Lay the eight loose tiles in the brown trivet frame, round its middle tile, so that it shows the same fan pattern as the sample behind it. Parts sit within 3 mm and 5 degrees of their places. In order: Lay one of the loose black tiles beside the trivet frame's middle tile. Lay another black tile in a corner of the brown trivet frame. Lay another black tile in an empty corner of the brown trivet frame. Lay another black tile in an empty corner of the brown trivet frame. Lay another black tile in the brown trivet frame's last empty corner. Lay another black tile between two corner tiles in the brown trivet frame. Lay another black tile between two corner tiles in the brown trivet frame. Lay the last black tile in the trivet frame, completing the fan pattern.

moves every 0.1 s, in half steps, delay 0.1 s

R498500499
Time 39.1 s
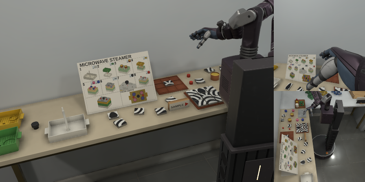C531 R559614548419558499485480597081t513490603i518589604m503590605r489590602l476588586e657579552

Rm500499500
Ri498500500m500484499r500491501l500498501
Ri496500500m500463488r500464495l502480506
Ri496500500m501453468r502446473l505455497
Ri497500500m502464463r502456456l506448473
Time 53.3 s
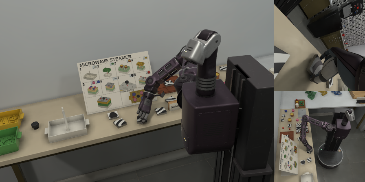C531 R489712533458591503492500400034t513507605i513571606m505537561r492534554l482533549e559631554

R500478497t501512499i501488499m500500497r500500498l501501498
R503458500502504501500t500512499r500500498
R514450508502516501500m500500497r500500498l500500498
R526454519502532501500
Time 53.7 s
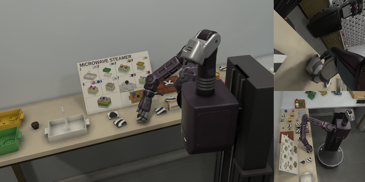C531 R489708533458591504491500400033t513507605i513570606m505537558r492534552l483534547e561629553

R538462530502548501500m500500497r500500498l500500498
R543468536502556501500
R549474542503560500500
R548480546503562500500m500501498r500501498l500501499
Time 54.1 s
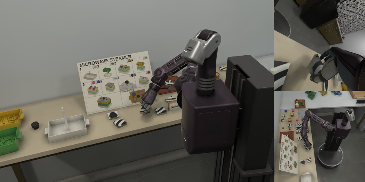C531 R496700539461590517463501407033t513508605i513570606m505537555r492534550l482533545e574622547

R547482548504564501500
R546484550504562501500
R543486553504562501500
R543488557503562500500
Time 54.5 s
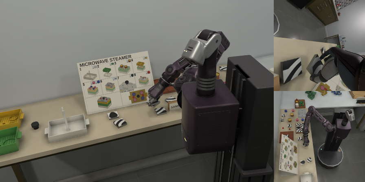C531 R506696550472590534427503432034t513508605i513570606m505538553r492535548l482534544e584614538

R543490560504562498500
R542490562504562498500
R541492563504562498500e460446498
R541492566504562498500e438444507
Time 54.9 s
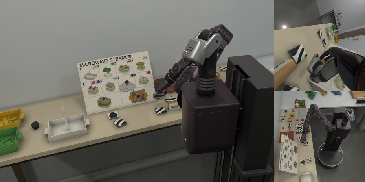C531 R516694563490589544405504470034t513508605i513570606m505538553r492535548l482534544e583604533

R540494568504562498500e420444516
R538496571502562497500e404452520
R538498574502562497500e395464523
R537498578502564497500e388476526
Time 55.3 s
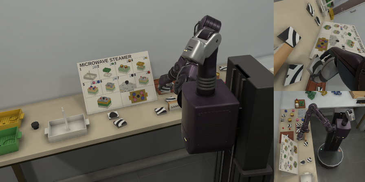C531 R525693577512588546401506513034t513508605i513570606m505538553r492535548l482534544e568593536

R538498581502564497500e385490526
R538502584502564497500e383504527
R539504587502562497500e388522526
R539506589501564496500e391536528
